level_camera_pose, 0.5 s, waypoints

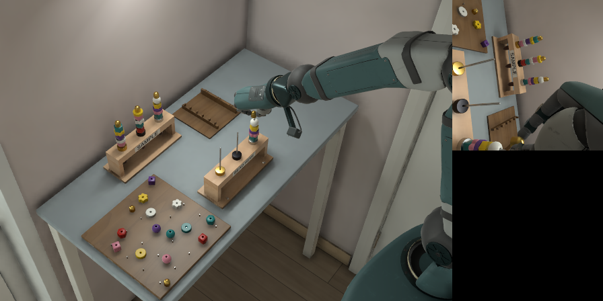R 77 895 931, 11 86 49, -97 0 22, 2, tips 15 34 124, 16 58 126, 6 44 67. Base. Camera 1090, 1 74 67, 100 -2 0
R519724483511586549403500522002t500500500i500500500m500500500 B500500500

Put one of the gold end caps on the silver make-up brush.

R520727487513586549403500525000t501505498i501494498 B499500500
